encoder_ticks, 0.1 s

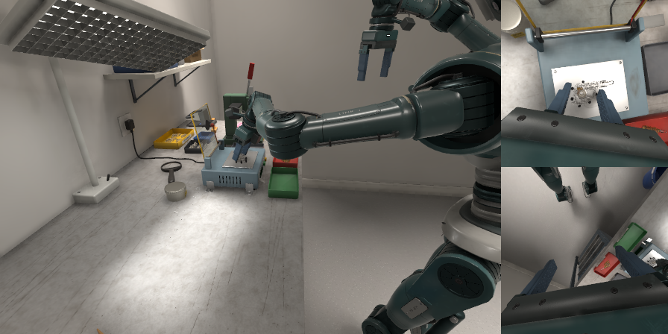R joints 124 13 -88 94 -56 97 -96, 352 13 365, 0 0 -100, 0 100 0, 110. L joints 72 47 -72 79 -122 79 56, 612 343 103, 36 17 -92, 41 -91 -1, 48. Torso joints 479. Camera -116 803 476, 74 -51 -44, -58 -81 -3
3457,2199,1052,3120,1409,3152,954,110,2865,2578,1227,2944,655,2942,2684,48,479

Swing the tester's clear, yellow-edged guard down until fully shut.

3457,2198,1052,3120,1409,3152,955,110,2866,2579,1227,2945,655,2943,2684,53,479
